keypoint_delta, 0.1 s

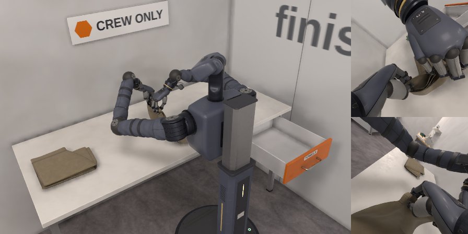R -127 883 1548, -6 100 -3, -88 -7 -48, 0, tips 12 49 120, 22 60 126, 2 63 128, -12 53 122, -27 54 110. L -196 884 1655, 2 100 1, -80 2 -60, 0, tips 18 -50 121, 22 -58 126, 4 -53 124, -13 -49 121, -28 -51 109. Base. Camera 1877, -2 51 86, 100 4 0

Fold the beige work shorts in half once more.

R527489517494500496494499496t509531479i498472487m503482491r500498499l500500500 L525489515498500498498500498t503470480i496528487m501509495r500500500l500500500 B500500500
